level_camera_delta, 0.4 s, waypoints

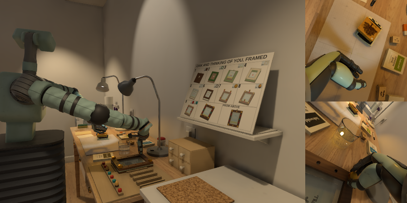R -74 398 1105, 0 100 -2, -16 2 99, 15, tips 11 23 104, 19 50 106, 3 51 105. L -357 333 1387, 88 42 23, 47 -85 -24, 13, tips 10 -16 105, 17 -43 105, 3 -42 105. Base. Camera 445, 0 9 100, 100 1 0

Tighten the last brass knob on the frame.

R499500499500568500485t503517495i498490496m500496498 L500500500500500500499t500500500i500501500m500501500 B500500500
